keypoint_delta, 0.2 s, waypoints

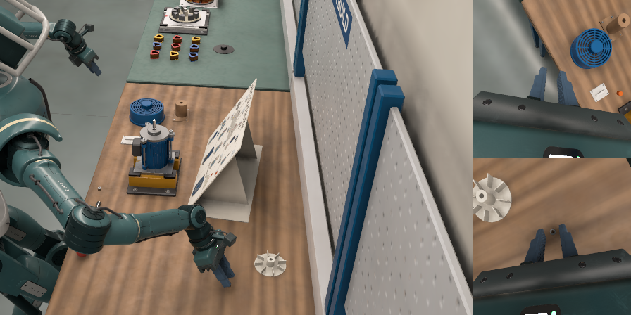R 43 1183 1133, 48 87 -13, -27 0 -96, 25. L -445 1026 1958, 34 87 37, 73 0 -68, 20. Base. Camera 1211, 3 57 82, 100 -6 0

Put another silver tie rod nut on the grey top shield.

R506511498500499500500499500 L500500500 B500500500
